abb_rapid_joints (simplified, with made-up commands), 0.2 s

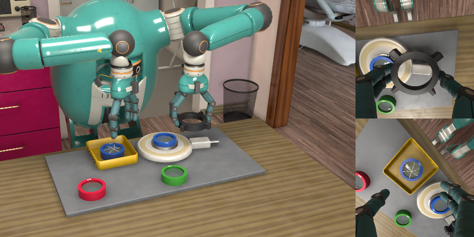R joints 111 57 -67 108 99 -95 -61, 463 -96 120, 0 1 -100, -74 67 1, 102, tips 0 -60 146, 12 59 147, -12 59 147. L joints 121 63 -84 111 -77 83 154, 461 121 100, 0 0 -100, 16 99 0, 84, tips 0 52 145, 12 -48 147, -12 -49 146. Torso joints 399. Base. Camera 1617 -475 719, -82 39 -43, 41 91 3
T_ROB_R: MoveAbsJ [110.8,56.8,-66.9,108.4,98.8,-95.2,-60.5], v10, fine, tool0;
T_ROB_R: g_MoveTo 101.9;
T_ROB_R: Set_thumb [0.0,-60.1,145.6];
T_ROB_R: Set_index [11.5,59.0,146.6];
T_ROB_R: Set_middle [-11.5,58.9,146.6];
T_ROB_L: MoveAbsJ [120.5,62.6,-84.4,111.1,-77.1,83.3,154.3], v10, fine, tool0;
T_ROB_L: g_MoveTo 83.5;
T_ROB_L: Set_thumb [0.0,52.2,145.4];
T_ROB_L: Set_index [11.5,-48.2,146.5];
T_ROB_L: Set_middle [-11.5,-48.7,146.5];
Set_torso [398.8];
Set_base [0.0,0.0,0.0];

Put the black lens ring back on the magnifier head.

T_ROB_R: MoveAbsJ [109.0,64.6,-64.9,111.1,100.4,-96.6,-65.3], v300, fine, tool0;
T_ROB_R: g_MoveTo 102.9;
T_ROB_R: Set_thumb [0.0,-60.4,145.5];
T_ROB_R: Set_index [11.5,59.4,146.6];
T_ROB_R: Set_middle [-11.5,59.3,146.6];
T_ROB_L: MoveAbsJ [121.9,54.4,-84.1,107.0,-77.1,83.1,158.7], v300, fine, tool0;
T_ROB_L: g_MoveTo 68.7;
T_ROB_L: Set_thumb [0.0,14.3,140.3];
T_ROB_L: Set_index [11.5,-17.9,142.5];
T_ROB_L: Set_middle [-11.5,-18.1,142.5];
Set_base [-0.1,-0.1,0.0];
